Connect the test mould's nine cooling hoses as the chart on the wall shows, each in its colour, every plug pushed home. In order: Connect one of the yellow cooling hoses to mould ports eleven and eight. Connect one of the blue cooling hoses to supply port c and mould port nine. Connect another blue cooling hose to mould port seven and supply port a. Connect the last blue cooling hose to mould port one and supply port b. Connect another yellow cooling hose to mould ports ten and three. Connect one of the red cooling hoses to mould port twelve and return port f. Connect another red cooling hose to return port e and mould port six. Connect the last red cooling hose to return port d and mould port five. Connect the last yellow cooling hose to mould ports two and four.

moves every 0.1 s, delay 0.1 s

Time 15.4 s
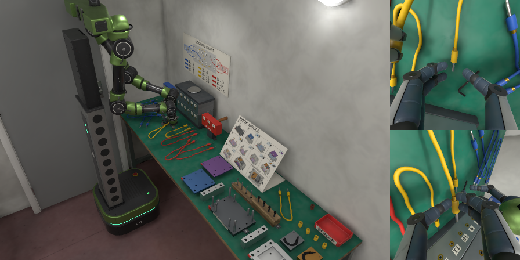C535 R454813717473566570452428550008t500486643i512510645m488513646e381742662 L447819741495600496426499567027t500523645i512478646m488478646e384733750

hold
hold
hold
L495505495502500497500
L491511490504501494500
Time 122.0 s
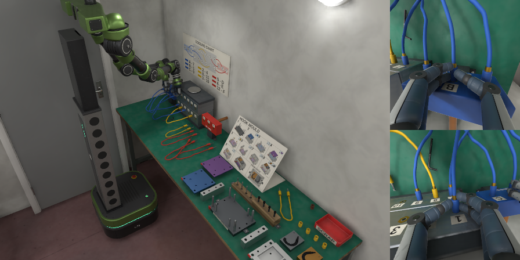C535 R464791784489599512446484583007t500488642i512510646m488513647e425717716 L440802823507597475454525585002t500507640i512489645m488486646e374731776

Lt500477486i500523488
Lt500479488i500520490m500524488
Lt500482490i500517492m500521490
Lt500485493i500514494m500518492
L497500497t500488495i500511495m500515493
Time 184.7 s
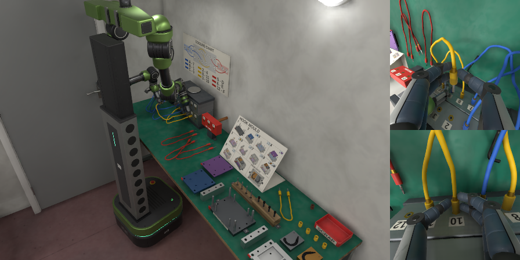C535 R484815753506600504446500584014t500484644i512514646m488516646e460734683 L435791752532588464453548574007t500511644i512488647m488486647e352734713

Rt500493502i500507501
Rt500498500i500502500m500502500
hold
Rt500501500i500499500
Rm500499500
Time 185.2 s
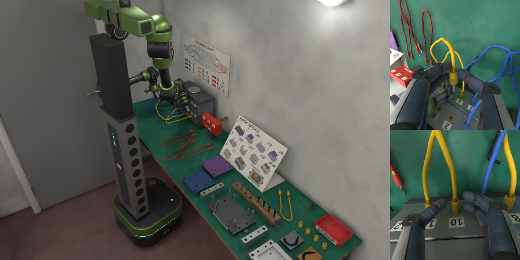C535 R483815753506600504446500584030t500476645i512523647m488523646e460734683 L435791752532588464453548574007t500511644i512488647m488486647e352734713

hold
R499499498
R496492496
R492484493
R490477482503499501500
R491476468506498502500
R497482452507499503500
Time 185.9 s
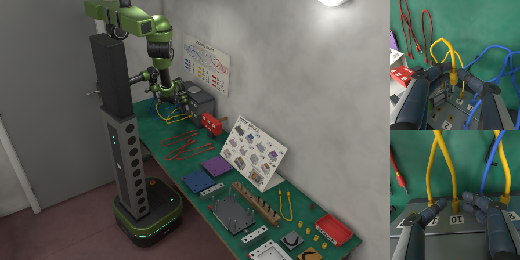C535 R482811751506600504446500584028t500477646i512522647m488522646e459735680 L435791752532587464453548574007t500511644i512488647m488486647e352734713

R504489440506501504500 L500499498
R510496433506502504500 L509500499504500503500
R512500430506502505500 L522500500510500506500
R513502429507501505500 L540501501519500511500
R513503430508500505500 L556501501526500514500
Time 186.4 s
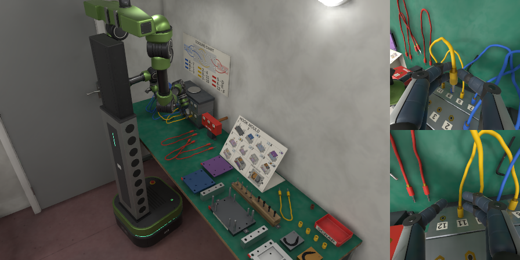C535 R483807731501599513447490584028t500477646i512522647m488522646e456740654 L437791752530589467452545576007t500511644i512488647m488486647e353735716

R512511436508500504500 L566501502530499516500
R510521446508500504500 L569501502530499515500
R507527461506501503500 L560499504523499512500
R504527475505501503500 L546498507515500507500
R501520486 L528498507507500503500
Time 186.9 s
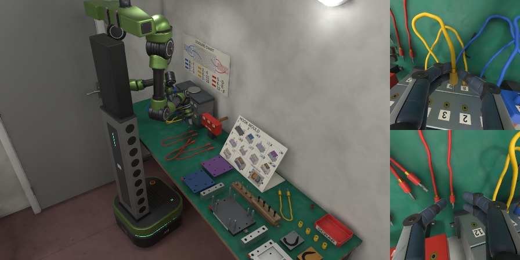C535 R487812708495597523448478582028t500477646i512522647m488522646e448739632 L459792754512599500446507584007t500511644i512488647m488486647e376740730

hold
R498505497501500500500
L500499501
hold
hold
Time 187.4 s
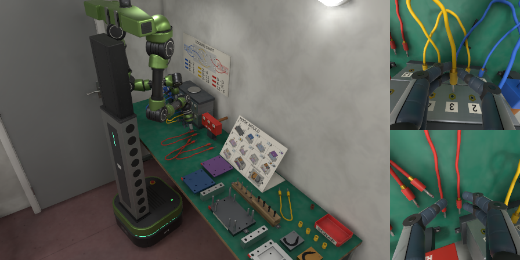C535 R488817705493596525449475582028t500477646i512522647m488522646e446738630 L466792756510599506446500584007t500511644i512488647m488486647e384740731

L503499502499501501500
L506498504498502503500
R499499500 L508498506498503504500
L509498507498504504500
L509498506
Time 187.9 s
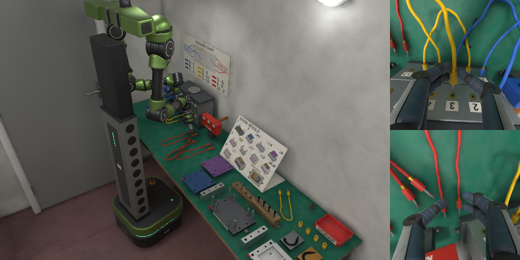C535 R488817705493596526449475582028t500477646i512522647m488522646e446738630 L468792757508600505448500585007t500511644i512488647m488486647e387740731

L508499506
L507499505
L506499504
hold
hold
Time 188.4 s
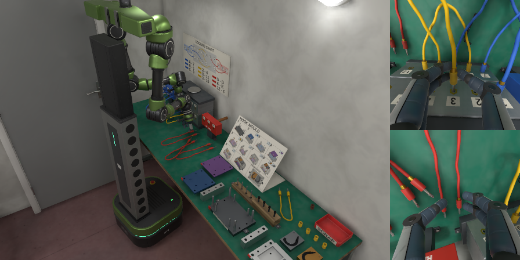C535 R488817705493596526449475582028t500477646i512522647m488522646e446738630 L471792760505600503450500586007t500511644i512489647m488486647e391740732

hold
L500499500
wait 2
L503498502t500472483i500526486m500526487
L506498505499500501500t500469480i500528484m500528485
L510498507i500529484m500529485
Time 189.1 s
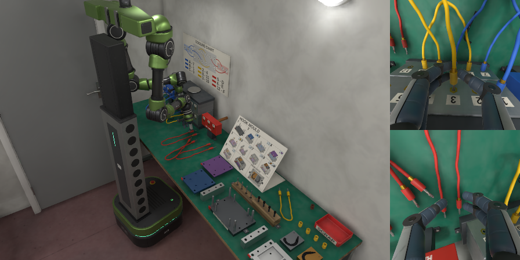C535 R488817705493596526449475582028t500477646i512522647m488522646e446738630 L472792760505600503450500586007t500511644i512489647m488486647e392740732

L512499508
L515499509
L517499510
L519499512
L520499512
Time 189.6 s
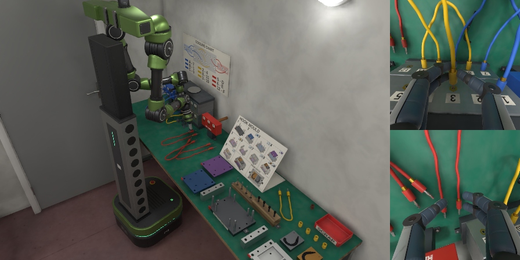C535 R487817704494596526449475582028t500477646i512522647m488522646e446738630 L473792761503600502450500587006t500510642i512489647m488485647e396739733

L520498512501500498500
hold
L520496511
hold
hold
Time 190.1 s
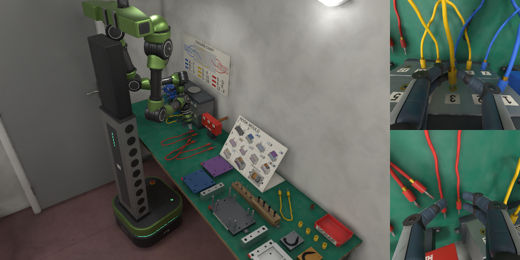C535 R487817704494596526449475582028t500477646i512522647m488522646e446738630 L473792762502600502451500587004t500509642i512489647m488485647e397739733

hold
L513496507
L507496504
L501497500
L497498498
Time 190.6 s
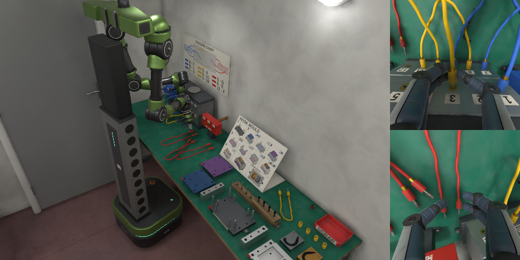C535 R487817705494596526449475582028t500477646i512522647m488522646e446738630 L473793762503600502451500587004t500509642i512489647m488485647e397739733

L496498497
hold
hold
hold
hold
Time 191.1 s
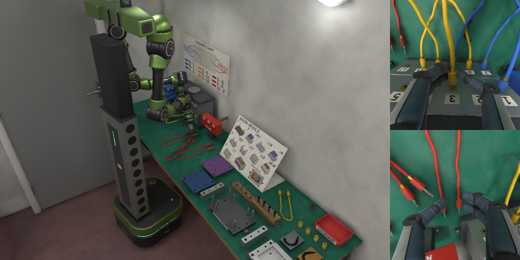C535 R488817705493596525449475582028t500477646i512522647m488522646e446738630 L473793762505600503450500587004t500509642i512490647m488485647e394740733

hold
L499495498498500503500
L500492498496500506500
L500492498496500506500
hold
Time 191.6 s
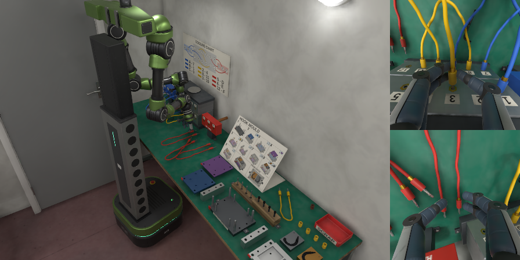C535 R488817705493596525449475582028t500477646i512522647m488522646e446738630 L473792762502600501450500587004t500509642i512490647m488485647e395740733

L502493499
L505493501499500501500
L508493503
L511493505
L511493505
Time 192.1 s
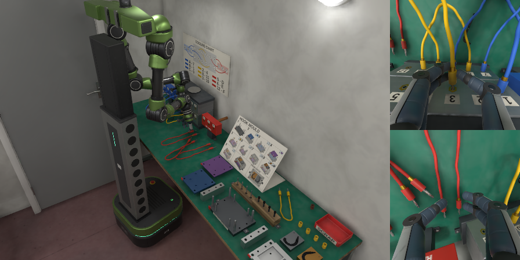C535 R488817705493596526449475582028t500477646i512522647m488522646e446738630 L473792762498600499450500587004t500509642i512489647m488485647e398739734

L511493505
hold
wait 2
L505491501499500501500
L500490497497500504500
L499490497
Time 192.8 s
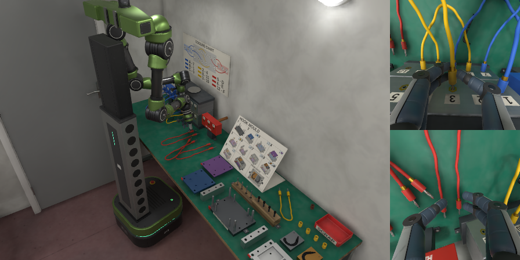C535 R487817705494596526449475582028t500477646i512522647m488522646e446738630 L473792762497600498450500587004t500509642i512489648m488485647e399739734

hold
L503491499
L506491501
L509491504
L512491505
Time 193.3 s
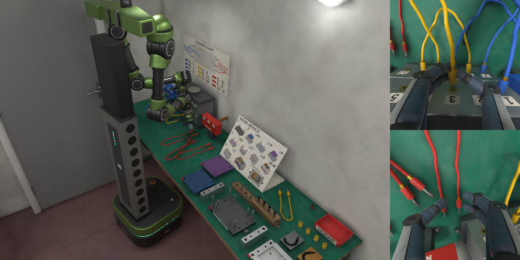C535 R488817705493596525449475582028t500477646i512522647m488522646e446738630 L473792762493600496450500587005t500509642i512489648m488485647e400738734

L512491505
L512491505
hold
hold
hold
L503495499506499489500
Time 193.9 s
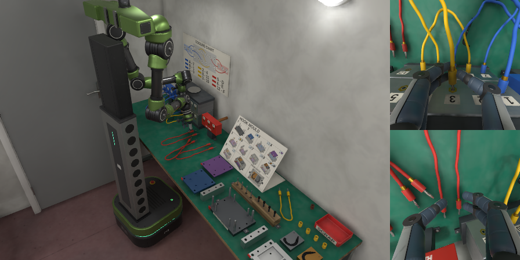C535 R487817705494596526449475582028t500477646i512522647m488522646e446738630 L473792762493600496451500587005t500509642i512489648m488485647e402738735

L496498495511499481500
L495498494511499481500
L496498496507500487500
L501497499
L505497501
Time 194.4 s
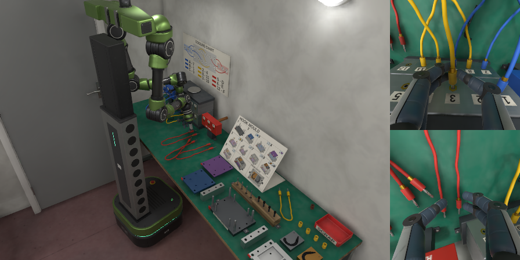C535 R488817705493596525449475582028t500477646i512522647m488522646e446738630 L473793762509599505450500587004t500509642i512491647m488485647e392740732

L508497503
L511497505
L511497505
hold
hold
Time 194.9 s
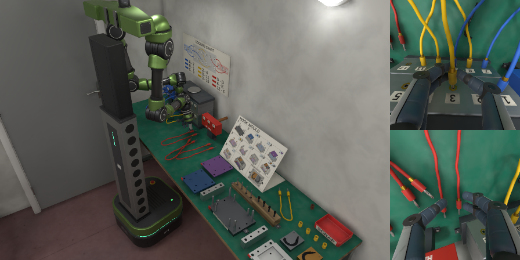C535 R487817705494596526449475582028t500477646i512522647m488522646e446738630 L473793762509599506450500587004t500509642i512491647m488485647e392740732

hold
L507497503
L503497501
L499497499
L496498497
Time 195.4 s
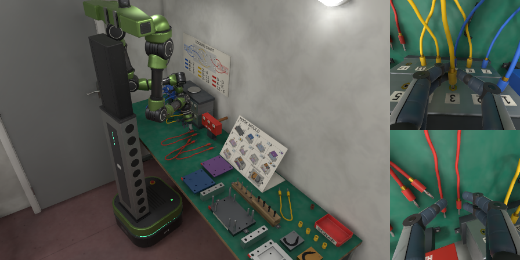C535 R487817705494596526449475582028t500477646i512522647m488522646e446738630 L473793762510599506450500587004t500509642i512491647m488485647e392740732

L494498497500502500500
L493499497500505500500
hold
L493499497500504500500
Lt500477486i500519488
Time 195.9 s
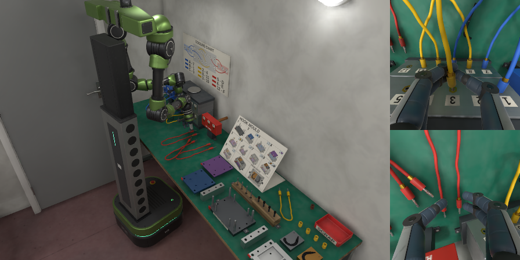C535 R488817705493596525449475582028t500477646i512522647m488522646e446738630 L472794761510599505454500589000t500503640i512499643m488490646e389740732

Li500517490
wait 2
L499497499500500500500t500480487m500523487
L500500499t500491495i500506496m500513493
L500501500t500509503i500490502m500497499
Lt500520506i500481504m500488502
